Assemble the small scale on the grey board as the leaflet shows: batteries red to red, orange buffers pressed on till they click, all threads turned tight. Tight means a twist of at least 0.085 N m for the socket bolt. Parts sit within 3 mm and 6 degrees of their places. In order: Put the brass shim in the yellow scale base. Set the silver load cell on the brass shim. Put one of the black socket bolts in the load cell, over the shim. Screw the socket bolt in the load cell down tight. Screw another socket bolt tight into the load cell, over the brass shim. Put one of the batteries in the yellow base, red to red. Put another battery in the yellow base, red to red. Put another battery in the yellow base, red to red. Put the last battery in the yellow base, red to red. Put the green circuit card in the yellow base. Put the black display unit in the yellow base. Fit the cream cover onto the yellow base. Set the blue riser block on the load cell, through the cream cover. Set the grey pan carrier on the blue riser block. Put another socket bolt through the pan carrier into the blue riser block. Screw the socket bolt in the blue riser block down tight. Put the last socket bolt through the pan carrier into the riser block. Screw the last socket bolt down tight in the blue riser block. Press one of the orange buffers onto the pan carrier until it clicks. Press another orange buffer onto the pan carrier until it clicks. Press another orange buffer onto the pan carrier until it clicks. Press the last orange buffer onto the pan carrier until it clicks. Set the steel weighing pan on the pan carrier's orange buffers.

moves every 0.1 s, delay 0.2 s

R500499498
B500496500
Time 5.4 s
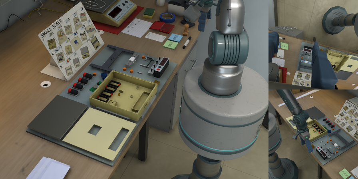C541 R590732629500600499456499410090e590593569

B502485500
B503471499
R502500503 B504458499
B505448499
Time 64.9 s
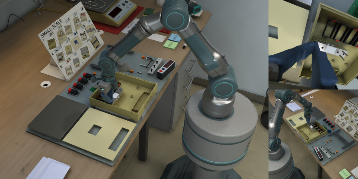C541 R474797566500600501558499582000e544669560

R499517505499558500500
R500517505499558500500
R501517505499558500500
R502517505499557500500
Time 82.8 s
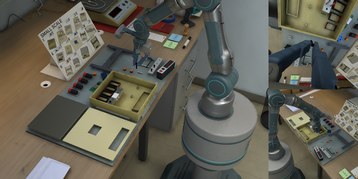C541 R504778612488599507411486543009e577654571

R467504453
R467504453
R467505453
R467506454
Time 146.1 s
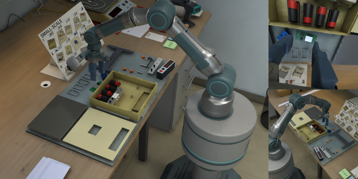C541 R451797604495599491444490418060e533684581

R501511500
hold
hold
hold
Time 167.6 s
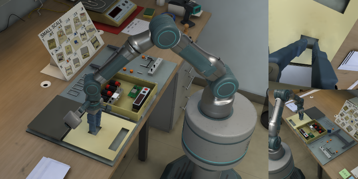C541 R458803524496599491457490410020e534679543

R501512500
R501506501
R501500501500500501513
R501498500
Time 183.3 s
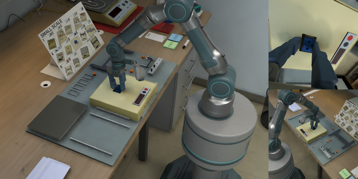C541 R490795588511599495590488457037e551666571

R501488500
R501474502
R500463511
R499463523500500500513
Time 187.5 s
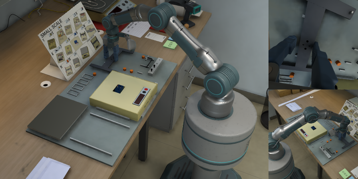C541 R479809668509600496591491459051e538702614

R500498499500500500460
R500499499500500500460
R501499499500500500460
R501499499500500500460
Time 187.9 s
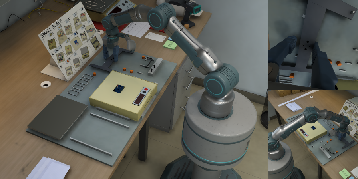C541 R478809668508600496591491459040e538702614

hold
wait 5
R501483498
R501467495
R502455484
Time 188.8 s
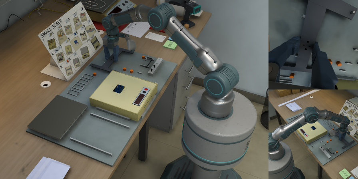C541 R478809668509600496591491459040e538701613

R505456470
R507466457
R508480448
R508490443
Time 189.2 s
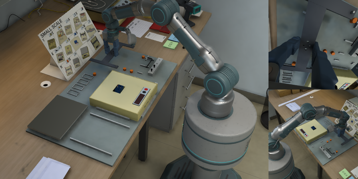C541 R480792660508600497591491459040e543687604

R509493442
R509494442499501500500
R509494442
R509494442
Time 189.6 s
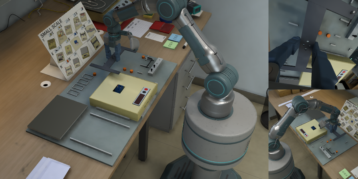C541 R483788636508600497591491459040e548674591

R510494443
R509493443
R509494443
R509495443
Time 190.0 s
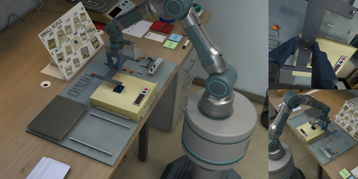C541 R487787612508600497590491458040e554666578

R508498447
R506508464
R503517482
R501514495
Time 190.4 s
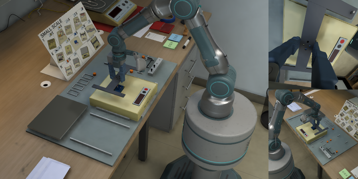C541 R491786589508600497590491458040e557662569

R501504499
hold
hold
hold
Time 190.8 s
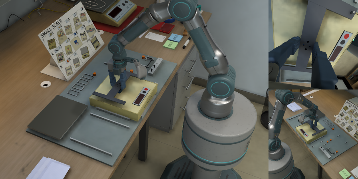C541 R491791586509600496590491458040e555663569

hold
R501498501
hold
R501499501
hold
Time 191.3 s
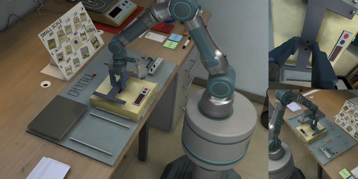C541 R491791587509600496590491458040e555663569

hold
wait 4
R500501500
R500505500
R501506500
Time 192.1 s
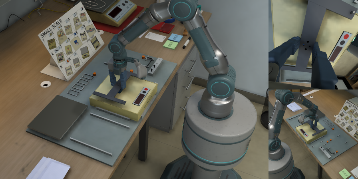C541 R491791587509600496590491458040e555664569

R501505500
R501504500
R501504500
hold
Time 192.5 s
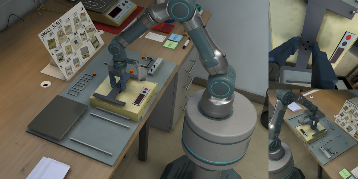C541 R491794587509600496590491458040e553664570

hold
hold
R501499500500500500510
R501499500500500500508
hold
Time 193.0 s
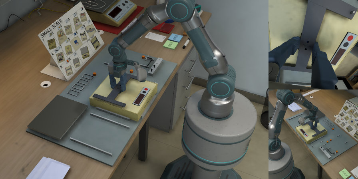C541 R491795587509600496590491458040e553665570

hold
hold
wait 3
R502485501500502500500
R505472504500506500472
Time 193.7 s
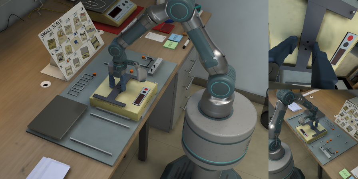C541 R491795587509600496590491458048e553665570

R511470512500518500500
R515478520500529500500
R518489525499536500500
R519498526499537499500
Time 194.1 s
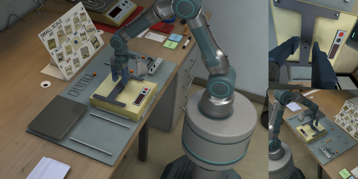C541 R494785592507600495577491437020e561661570

R519502526499537499500
R518502525499537500500
R518502525500538500500
R518502526500537500500
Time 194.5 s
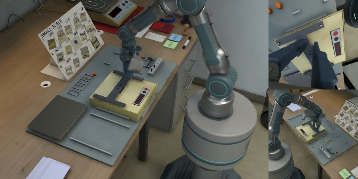C541 R501785601504599490538489408020e564660574

R518503526500537500500
R518503526500537500500
R518502525500537500500
R518502526500537501500
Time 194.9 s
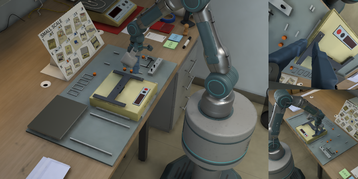C541 R509787614498599489476488403020e570659580

R518502526500537501500
R518502526500537501500
R518502526500537500500
R519502526500537500500
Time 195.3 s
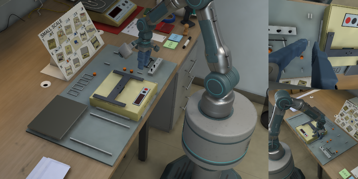C541 R516788624492599490434487426020e573658583

R518503526500537501500
R519502526501537501500
R519502526501537500500
R518502526501537500500
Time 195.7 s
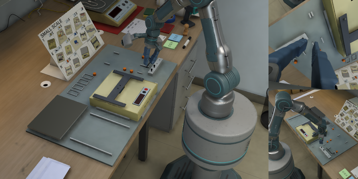C541 R523789635487599495405486473020e577658586

R518505526501537500500
R518508524501535500500
R513514516501524500500
R506518507501511500500
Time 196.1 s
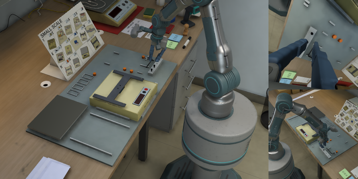C541 R532792648486599504407486533020e579659591

R502513502501504500500
hold
hold
hold
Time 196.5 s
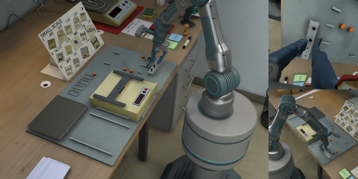C541 R534798651487599506411486543020e578661595

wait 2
R500499498
hold
R500498498
hold
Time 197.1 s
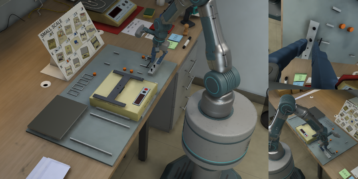C541 R534798650487599506411486543020e578661594

hold
R500499499
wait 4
R501506499
R500514499
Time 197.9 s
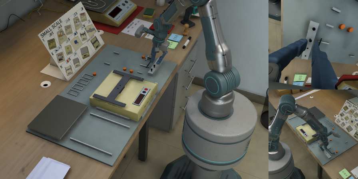C541 R533797650487599506411485543020e578661594

R500517499
R501514499
R502508498
R502503498
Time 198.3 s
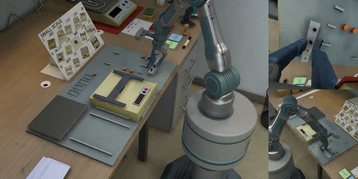C541 R533803650487599506411486543020e576663597

R502501498
R501501498
hold
hold
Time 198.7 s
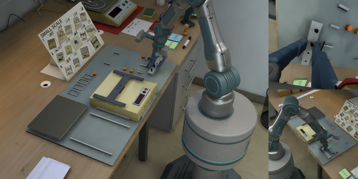C541 R534805650487599506411485542020e575664599

R501501499500500499487
hold
hold
hold
hold
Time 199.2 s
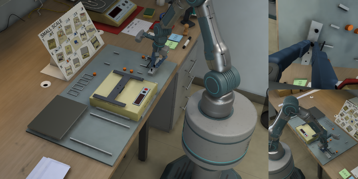C541 R534805650487599506411486543009e575664599

R501501499500500500497
hold
hold
hold
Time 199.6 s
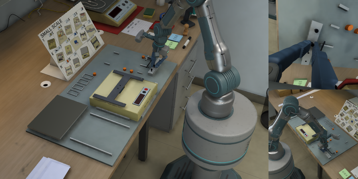C541 R534805650487599506411486543009e575664599

hold
hold
R501486498
R499471496
R491460487
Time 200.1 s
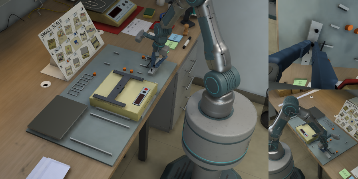C541 R534804650487599506411486543009e576663598

R482461477
R473470466
R468482460
R466488457
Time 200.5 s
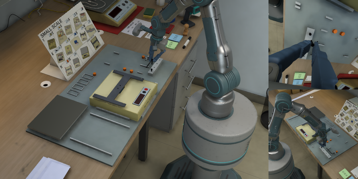C541 R529790644487599507411486543009e579658588

R465489456
R465488455
R465488456
R465488456499499501500
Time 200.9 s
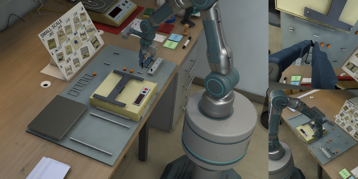C541 R512784623488599507411486543009e577655576

R465489456
R465488456
R466489456
R466491457
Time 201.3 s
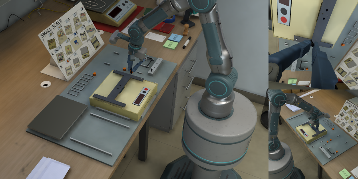C541 R497779605488599507410486542009e573655569

R468495460499500500500
R479507474
R490517488
R498514497
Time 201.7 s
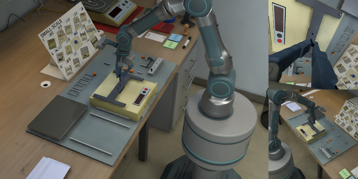C541 R485778589489599508410486542009e567657565

hold
hold
hold
hold
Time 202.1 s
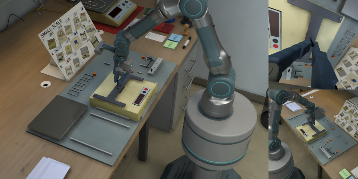C541 R484782588488599507410486542009e565658565

hold
hold
R502499501
hold
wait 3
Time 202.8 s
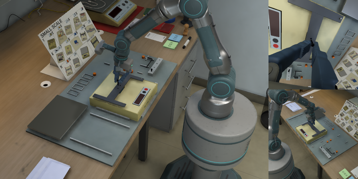C541 R484782589488599507410486542009e565658565

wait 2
R501503500
R500507500501500501500
R500510500501500502500
R500509500501500502500
R501506501
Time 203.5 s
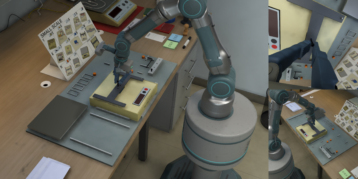C541 R484785589487599508410485542009e563659566

R501504500
R501503500
R501503500
R501502500
